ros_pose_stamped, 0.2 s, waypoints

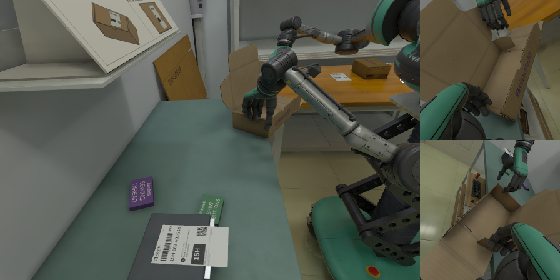R 418 -271 887, -1 -5 -100, 46 89 -5, 52, tips 15 13 124, 21 80 125, 4 81 125, -13 81 121, -28 83 110. L 519 23 868, 0 0 -100, -28 96 0, 50, tips 15 -13 124, 19 -87 125, 6 -70 123, -13 -80 122, -27 -83 109. Base. Camera 604 647 1201, 11 -84 -54, -99 -9 -7
right_pose: {position: {x: 0.4176, y: -0.2712, z: 0.8873}, orientation: {x: 0.237, y: 0.971, z: -0.024, w: 0.002}}
right_gripper: {position: 0.0523}
right_thumb: {thumb_x: 0.0147, thumb_y: 0.0131, thumb_z: 0.1244}
right_index: {index_x: 0.0208, index_y: 0.0801, index_z: 0.1252}
right_middle: {middle_x: 0.0037, middle_y: 0.0806, middle_z: 0.1250}
right_ring: {ring_x: -0.0126, ring_y: 0.0805, ring_z: 0.1211}
right_little: {little_x: -0.0277, little_y: 0.0827, little_z: 0.1096}
left_pose: {position: {x: 0.5195, y: 0.0234, z: 0.8680}, orientation: {x: 0.139, y: -0.990, z: 0.002, w: 0.001}}
left_gripper: {position: 0.0500}
left_thumb: {thumb_x: 0.0148, thumb_y: -0.0134, thumb_z: 0.1242}
left_index: {index_x: 0.0192, index_y: -0.0868, index_z: 0.1254}
left_middle: {middle_x: 0.0058, middle_y: -0.0700, middle_z: 0.1228}
left_ring: {ring_x: -0.0129, ring_y: -0.0804, ring_z: 0.1219}
left_little: {little_x: -0.0273, little_y: -0.0825, little_z: 0.1095}
base: {forward: 0.0000, left: 0.0000, turn_left: 0.000}

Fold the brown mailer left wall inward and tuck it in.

right_pose: {position: {x: 0.4176, y: -0.2710, z: 0.8872}, orientation: {x: 0.237, y: 0.971, z: -0.026, w: 0.000}}
right_index: {index_x: 0.0208, index_y: 0.0803, index_z: 0.1252}
right_middle: {middle_x: 0.0037, middle_y: 0.0807, middle_z: 0.1249}
right_ring: {ring_x: -0.0126, ring_y: 0.0807, ring_z: 0.1212}
right_little: {little_x: -0.0283, little_y: 0.0821, little_z: 0.1098}
left_pose: {position: {x: 0.5203, y: 0.0227, z: 0.8374}, orientation: {x: 0.129, y: -0.992, z: -0.002, w: 0.000}}
left_gripper: {position: 0.0481}
left_thumb: {thumb_x: 0.0149, thumb_y: -0.0139, thumb_z: 0.1242}
left_index: {index_x: 0.0142, index_y: -0.0696, index_z: 0.1234}
left_middle: {middle_x: 0.0115, middle_y: -0.0846, middle_z: 0.1257}
left_ring: {ring_x: -0.0129, ring_y: -0.0805, ring_z: 0.1219}
left_little: {little_x: -0.0273, little_y: -0.0826, little_z: 0.1095}
